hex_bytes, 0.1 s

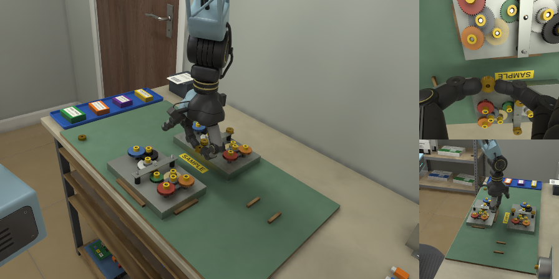R 21 477 691, 0 100 1, -60 0 80, 17, tips 0 -23 157, 30 126 156, 0 17 159, -30 124 157. Camera 596, 5 54 84, 99 -10 0

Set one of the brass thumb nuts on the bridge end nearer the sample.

8818CD81A800800800FC6800800800800800800800800800800800800
